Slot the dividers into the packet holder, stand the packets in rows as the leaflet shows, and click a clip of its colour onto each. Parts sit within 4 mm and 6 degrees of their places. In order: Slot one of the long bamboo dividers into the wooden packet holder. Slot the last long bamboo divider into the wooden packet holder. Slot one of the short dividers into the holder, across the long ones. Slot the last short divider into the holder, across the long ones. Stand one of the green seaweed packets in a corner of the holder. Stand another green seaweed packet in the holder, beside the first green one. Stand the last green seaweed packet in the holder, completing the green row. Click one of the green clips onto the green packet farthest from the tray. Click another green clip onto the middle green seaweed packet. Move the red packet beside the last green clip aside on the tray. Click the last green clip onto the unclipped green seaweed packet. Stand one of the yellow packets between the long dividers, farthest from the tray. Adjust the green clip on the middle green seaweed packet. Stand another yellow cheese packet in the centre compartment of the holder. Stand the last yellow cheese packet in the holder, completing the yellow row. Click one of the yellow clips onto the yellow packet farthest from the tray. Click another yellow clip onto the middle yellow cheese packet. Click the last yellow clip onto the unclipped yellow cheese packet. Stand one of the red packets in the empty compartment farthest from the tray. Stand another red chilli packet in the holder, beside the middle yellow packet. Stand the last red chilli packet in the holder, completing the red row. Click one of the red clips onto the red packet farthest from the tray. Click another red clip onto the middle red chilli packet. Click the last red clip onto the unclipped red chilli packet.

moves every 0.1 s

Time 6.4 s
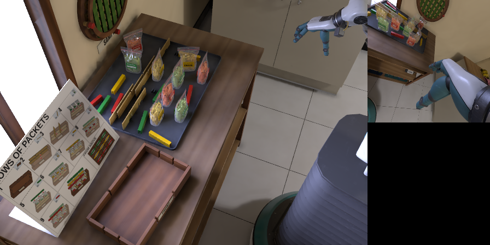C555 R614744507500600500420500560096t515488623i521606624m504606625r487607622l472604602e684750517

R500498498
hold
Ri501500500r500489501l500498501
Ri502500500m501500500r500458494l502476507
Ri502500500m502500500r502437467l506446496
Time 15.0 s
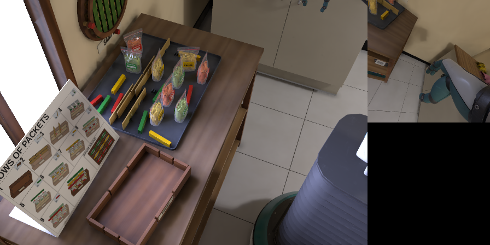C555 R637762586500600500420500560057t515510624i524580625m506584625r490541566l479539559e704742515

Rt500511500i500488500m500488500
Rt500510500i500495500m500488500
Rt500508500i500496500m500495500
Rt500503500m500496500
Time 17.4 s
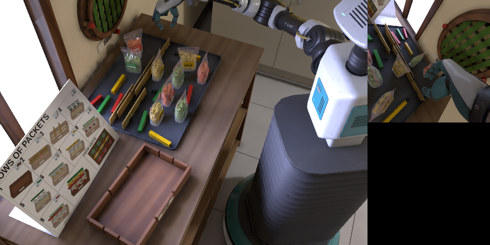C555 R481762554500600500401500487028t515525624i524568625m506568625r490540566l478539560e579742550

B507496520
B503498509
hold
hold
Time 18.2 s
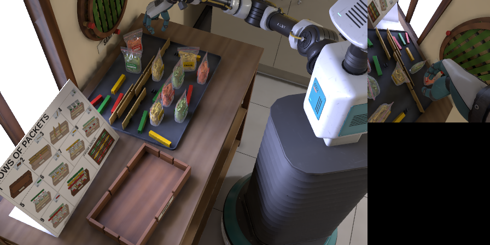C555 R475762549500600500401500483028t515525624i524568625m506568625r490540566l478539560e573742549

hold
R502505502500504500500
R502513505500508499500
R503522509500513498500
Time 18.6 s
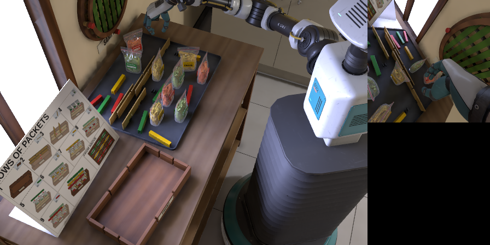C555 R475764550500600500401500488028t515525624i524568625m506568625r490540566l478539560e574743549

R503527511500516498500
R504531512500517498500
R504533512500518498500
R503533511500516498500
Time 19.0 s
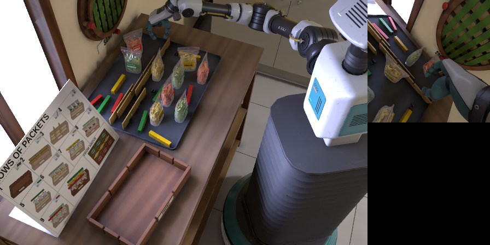C555 R476777555503600499401504511028t515525624i524568625m506568625r490540566l478539560e577748548

R503533509500514498500
R503530505501508499500
R502524501501503500500
R501514499
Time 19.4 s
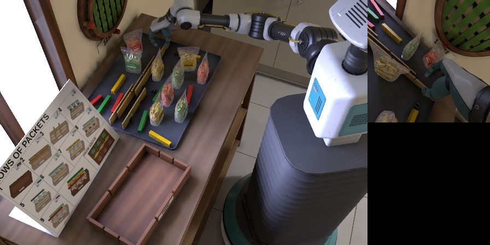C555 R476789558505600498403505524028t515525624i524568625m506568625r490540566l478539560e577755544

R501504499
hold
hold
R501506499
R501513499500501500500
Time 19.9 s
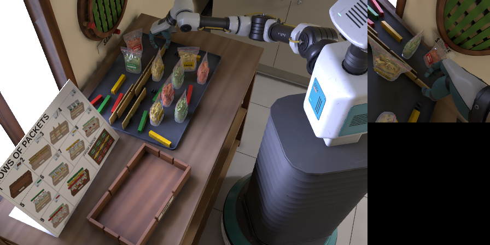C555 R476792558505600499403505524028t515525624i524568625m506568625r490540566l478539560e577757544

R501517499
R501515499
R501514499
R501511499
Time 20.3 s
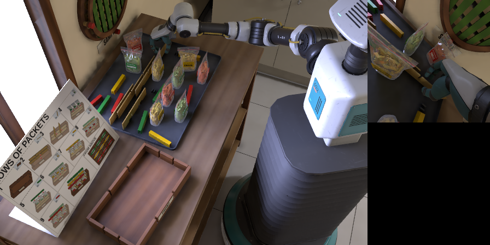C555 R476799558505600498403505525028t515525624i524568625m506568625r490540566l478539560e577760541

R501506498
hold
hold
hold
Rt500506501i498496500m498496501
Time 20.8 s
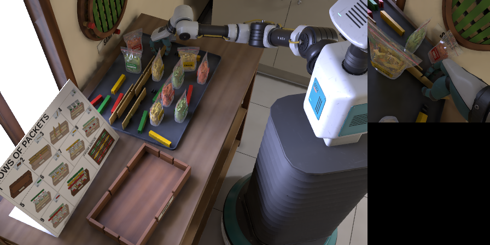C555 R476802558505600498403505525028t515525624i524568625m506568625r490540566l478539560e577761540

Rt500510500i498492498m498492497
Rt501511500i498492498m498492497
Rt502513498i499492498m500492497
Rt502513497i499493498m500493497
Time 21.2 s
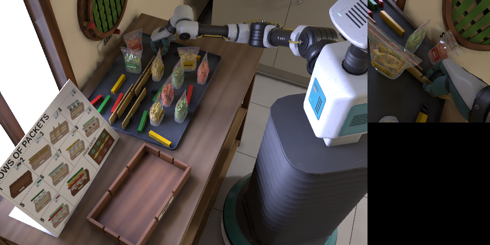C555 R476801558505600498403505525004t516539624i521558623m504558622r490540566l478539560e577761540

Rt502512497i500493498m501493497
Rt502512496i500493497m500493497
Rt502515495m500493497
Rt501517493m500493496
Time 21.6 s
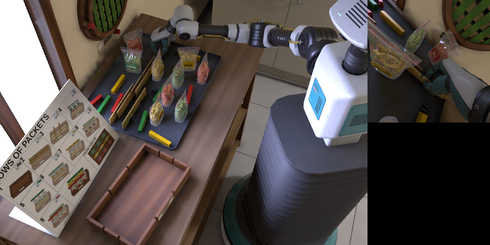C555 R476801558505600498403505525000t517542623i522557623m504554621r490540566l478539560e577761540

Rt501519492m501493496
Rt501520491
hold
hold
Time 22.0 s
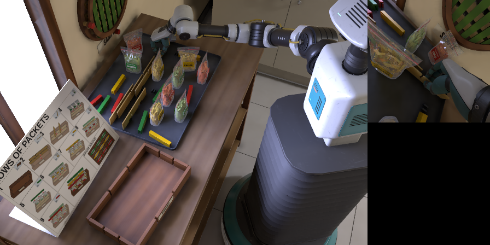C555 R476801558505600498403505525000t517543623i522558623m504555621r490540566l478539560e577761540

R501488500
R501478500
R501466499
R502459498
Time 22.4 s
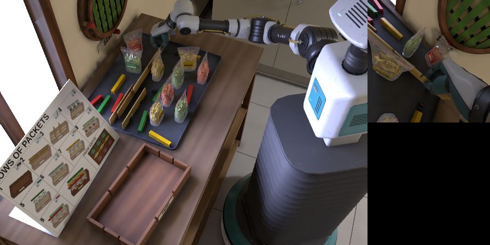C555 R476793558505600499403505525000t517543623i522558623m504555621r490540566l478539560e577758543

R502451496500501500500
R502448493500502500500
R502449484499505500500
R503452475499509500500
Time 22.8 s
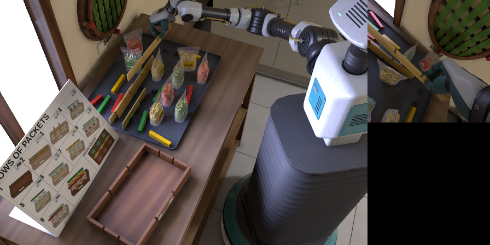C555 R477773554505600498405505530000t517543623i522558623m504555621r490540566l478539560e575750546

R504459466500512500500
R505464460500514500500
R505469459500514500500
R504472461499513500500
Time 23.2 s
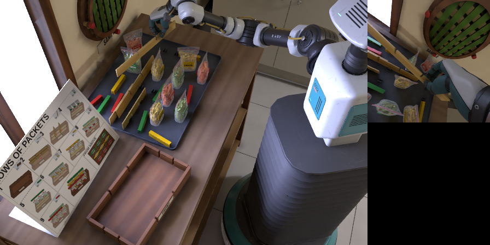C555 R478761541503600497411504545000t517543623i522558623m504555621r490540566l478539560e565757537

R504477468499511500500
R503483475500508499500
R503490486500505499500
hold
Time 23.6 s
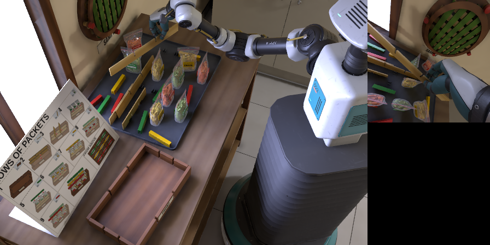C555 R479754531503600496417505556000t517543623i522558623m504555621r490540566l478539560e554761523

hold
hold
hold
R500498498
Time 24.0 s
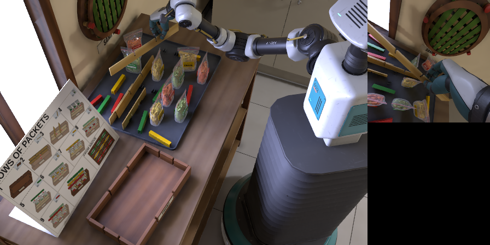C555 R479754531504600496417505556000t517543623i522558623m505555621r490540566l478539560e554761523

hold
R500498498
hold
hold
hold
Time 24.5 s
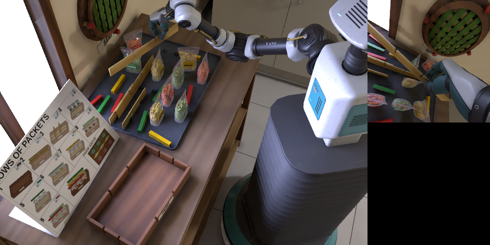C555 R479754531504600496417505556000t517543623i522558623m505555621r490540566l478539560e554761522

R501495499
R502488499e502491501
R502479499500500501500e503482500
R502471499e502475498
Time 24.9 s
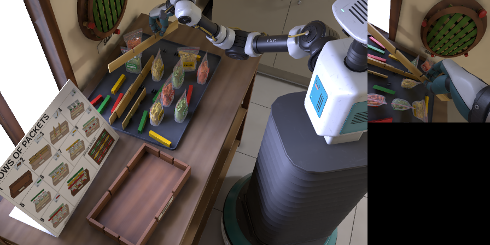C555 R479748531503600496417505556000t517543623i522558623m504555620r490540566l478539560e553758522

R502471499e500475496
R501474499e499476496
R500478499e501478498
R500480499e503479498
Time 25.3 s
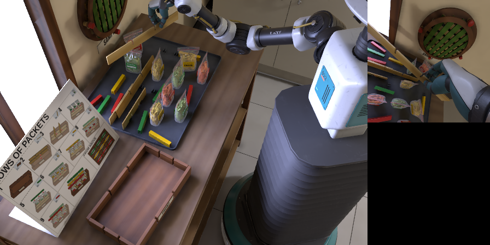C555 R479740531503600496417505556000t517543623i522559623m504555620r490540566l478539560e553748520

R501479499e503478499
R501481499e504479499
R501486499e506483500
R501494499e505491501
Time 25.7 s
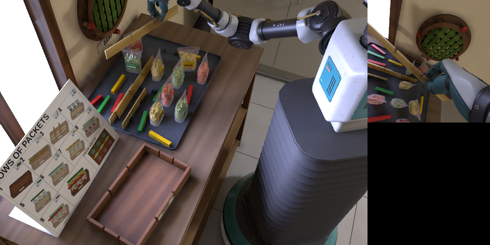C555 R479732531503600496417505556000t517543623i522559623m505555620r490540566l478539560e554740519

hold
hold
R501497499500500500500
hold
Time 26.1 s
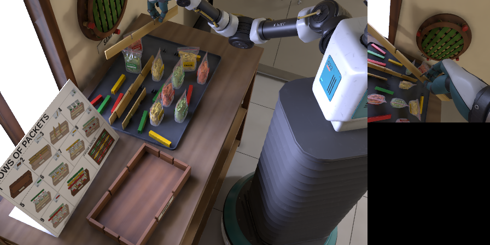C555 R479733531503600496417505556000t517543623i522559623m505555620r490540566l478539560e554740519

hold
B500500505
B500500516
B500500530
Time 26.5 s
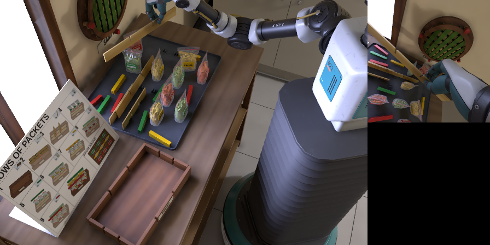C555 R476733527503600496416505554000t517543623i522559623m505555620r490540566l478539560e553740518

B499500544
B499500555
B499500565
B499501573
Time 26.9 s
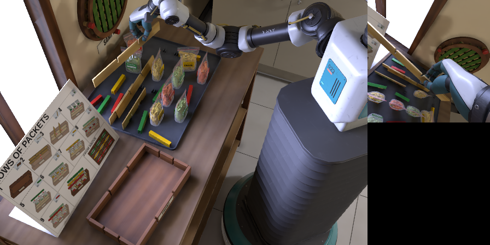C555 R464733502504600497408505539000t517543623i522559623m505555620r490540566l478539560e541740507

B499501577
B499500580
B499500579
B499500574
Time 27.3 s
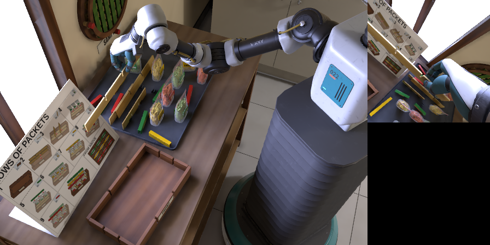C555 R453733465505600498402505518000t517543623i522559623m505555620r490540566l478539560e528740487

B499500569
B499500560
B500500549
B500500537
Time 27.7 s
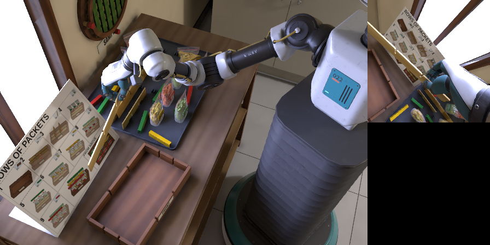C555 R451733437505600499400505502000t517543623i522559623m505555620r490540566l478539560e520740470

B500500523
hold
hold
hold
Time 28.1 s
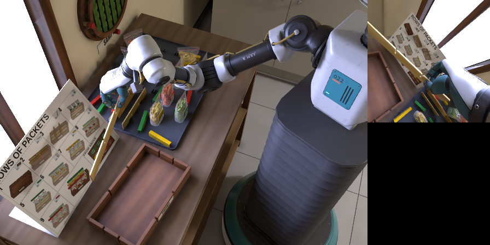C555 R450733433505600499400505499000t517543623i522559623m505555620r490540566l478539560e519740466

hold
hold
R502500498
R506508494500502500500
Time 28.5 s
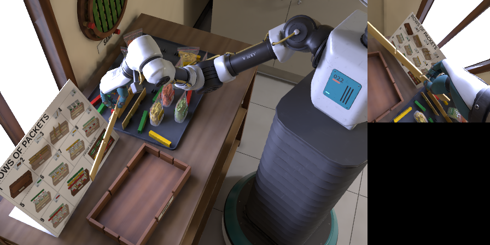C555 R451734432505600499400505499000t517543623i522559623m505555620r490540566l478539560e519740466

R511520489500505500500
R516532483500508500500
R519540478500510500500
R521545475500511500500
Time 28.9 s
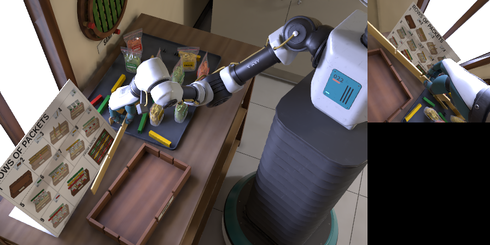C555 R456745426505600498401505509000t517543623i522559623m505555620r490540566l478539560e526749460

R522547475500511500500
R522548475500510501500
R521547476500510501500
R520545478500510500500
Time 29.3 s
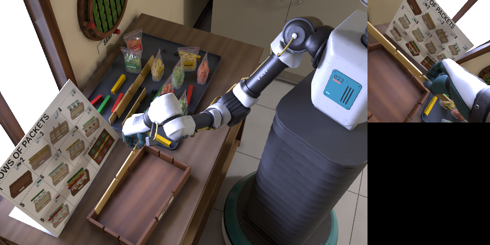C555 R465767415504600497403505525000t517543623i522559623m505555620r490540566l478539560e541760449

R518543480500509500500
R512537487500506500500
R506529494
R502516499
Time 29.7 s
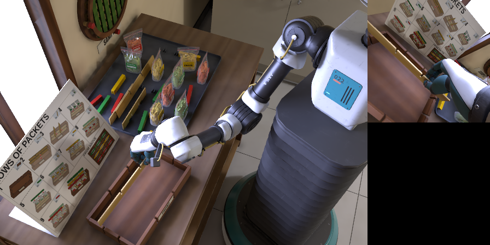C555 R468782410505600497405505532000t518543623i522559623m505555620r490540566l478539560e551765444

hold
hold
hold
hold
R502502500497499501500
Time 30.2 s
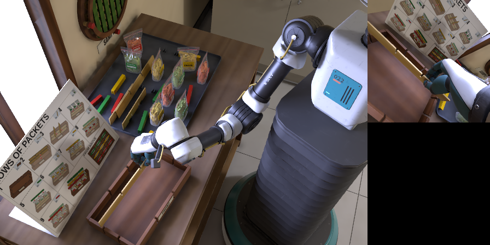C555 R468783411504600497405505532000t518543623i522559623m505555620r490540566l478539560e552765445

R503506501495498502500
R503509501496499502500
R502509501
R502511500
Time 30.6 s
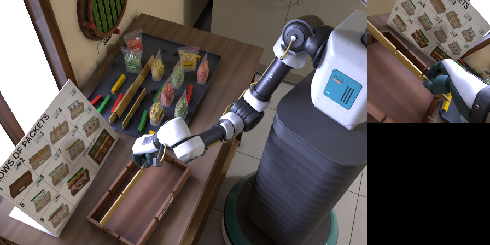C555 R469787411502600492405505530000t518543623i522559623m505555620r490540566l478539560e554767448

R502513500
R501517499
R501520500
R502518500
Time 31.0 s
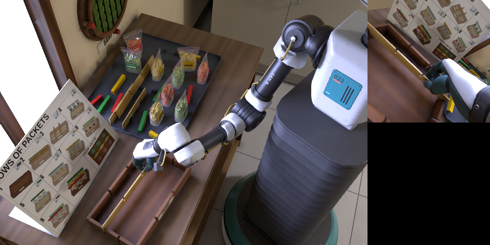C555 R469794410503600493405505530000t517543623i522559623m504555620r490540566l478539560e556768449

R502513500
R501506500
hold
hold
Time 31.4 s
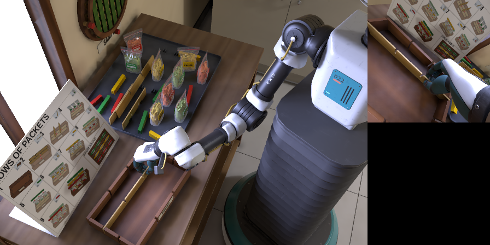C555 R469798411502600492405505530000t518543623i522559623m505555620r490540566l478539560e557769450

Rt499505498i499494498m500494497
Rt500502499i500498499m500498499
Rt500499500i500501500m500501500
Rt500498500i500504501m500504501
Rt500496500i500505501m500505501
R502496500t499484501i501512502m501512503
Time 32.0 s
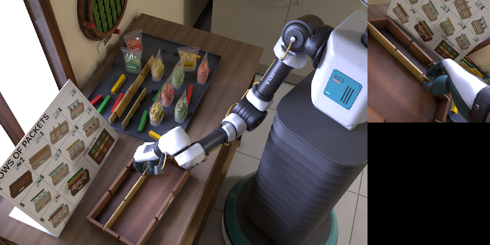C555 R469798411503600492405505530005t518540623i522562624m504558621r490540566l478539560e557769450

R501486500t498486501i501509501m501510503
R500475501500499500500i501503501m501506503
R495466508500498500500t499496500m501502502
R490465518500496500500t499498500m501501501
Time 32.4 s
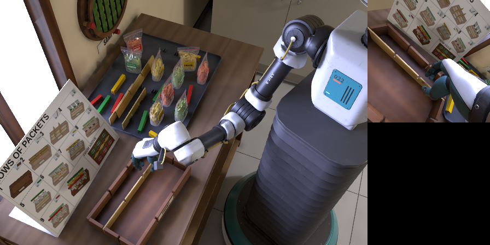C555 R468790412503600492404505529027t516526624i523569625m506567625r490540566l478539560e554768450

R483471530501494500500
R478480539501492500500
R476485542502491499500
R478487539501492499500
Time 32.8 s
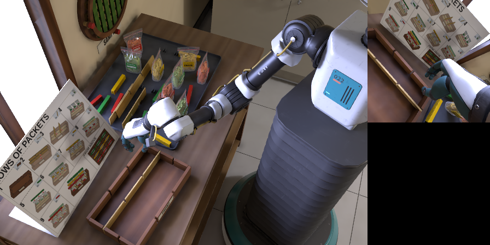C555 R460782426504600494402505519028t515525624i523568625m506568625r490540566l478539560e543763467

R483488531501494500500
R488490523501495500500
R494493512
hold
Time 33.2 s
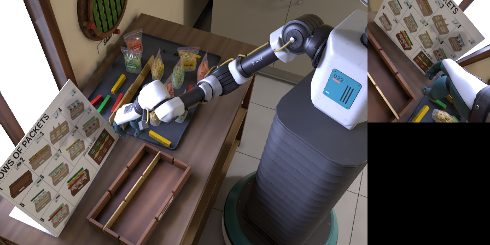C555 R454778436505600496401505512028t515525624i523568625m506568625r490540566l478539560e537757480

hold
hold
B500500496
B500500483
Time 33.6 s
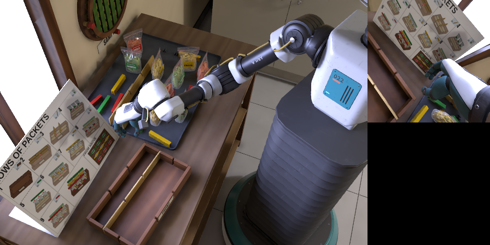C555 R454778437505600496401505513028t515525624i523568625m506568625r490540566l478539560e538757480

B500500465
B500500449
B500500438
B500500434
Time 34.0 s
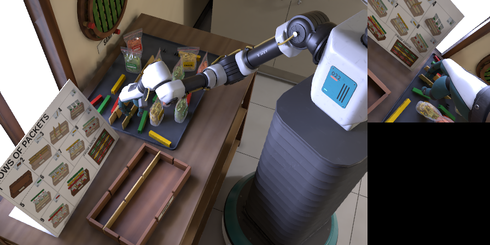C555 R456778463504600495404505528028t515525624i523568625m506568625r490540566l478539560e544757491

R501498500 B501500437
B501500445
B500500459
B500500477
